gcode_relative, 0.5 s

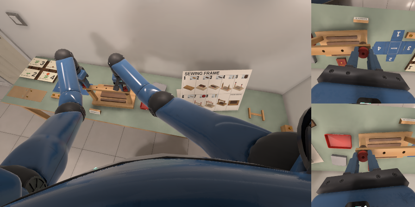R 589 114 219, 0 0 -100, 8 100 0, 29. L 644 358 219, 0 0 -100, 43 90 0, 29. Base. Camera 92 -8 946, 46 -5 -89, -12 -99 0

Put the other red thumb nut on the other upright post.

T1 G91 G1 X0.1 Y0.3 Z-0.3 A0.0 B-0.1 C-61.6 S18.4
T2 G91 G1 X-0.2 Y-0.3 Z-0.2 A0.1 B-0.2 C-61.3 S18.2
